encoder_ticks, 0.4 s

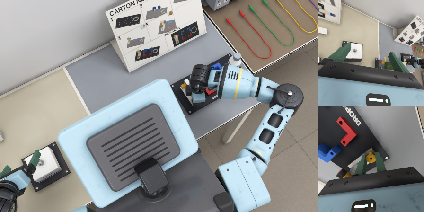R joints 122 62 -96 114 -93 84 159, 469 -306 37, 0 0 -100, -96 28 0, 25. L joints 31 70 52 144 -86 92 54, 377 360 288, 73 -25 -64, -1 -93 36, 110. Torso joints 326. Base. Camera 2 38 1331, 35 -14 -93, -36 -93 0
3431,2751,952,3349,987,3000,3856,25,2404,2839,2637,3685,1069,3092,2659,110,326,0,0,2048

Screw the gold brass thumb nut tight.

3431,2751,952,3349,987,3000,3856,35,2404,2839,2637,3685,1069,3092,2659,110,326,0,0,2048
